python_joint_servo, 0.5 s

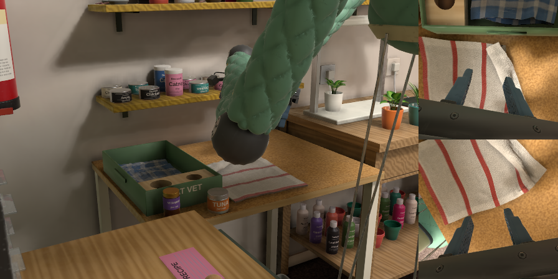R joints 82 41 -128 113 -124 41 -158, 606 -146 166, 10 22 -97, 91 -42 0, 51. L joints 23 11 -45 97 10 -110 108, 679 13 167, 10 22 -97, 91 -42 0, 51. Torso joints 931. Base. Camera -326 964 551, 72 -63 -30, -66 -75 -1
right.servo_j([1.436, 0.718, -2.234, 1.970, -2.156, 0.715, -2.752])
right.gripper.move(0.051)
left.servo_j([0.405, 0.192, -0.787, 1.689, 0.182, -1.913, 1.892])
left.gripper.move(0.051)
torso.move(0.931)
base.move(0.000, 0.000, 0.000)

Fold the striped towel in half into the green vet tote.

right.servo_j([1.377, 0.701, -2.243, 1.885, -2.174, 0.593, -2.843])
right.gripper.move(0.048)
left.servo_j([0.401, 0.187, -0.846, 1.614, 0.078, -1.891, 1.970])
left.gripper.move(0.047)
